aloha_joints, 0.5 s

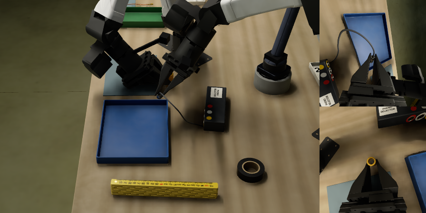R joints 2 19 125 66 62 40, 223 -188 26, -45 46 -77, 72 70 0, 19. L joints 66 24 93 39 117 -93, 353 -74 107, 57 -15 -81, 33 -86 40, 11. Camera 1030 696 884, -52 -59 -62, -75 66 -1
[1.156, 0.414, 1.617, 0.679, 2.051, -1.620, 0.14, 0.037, 0.329, 2.178, 1.145, 1.073, 0.706, 0.26]

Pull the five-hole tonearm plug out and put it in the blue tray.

[1.037, 0.527, 1.406, 0.813, 1.802, -1.424, 0.09, 0.035, 0.329, 2.180, 1.144, 1.071, 0.705, 0.12]
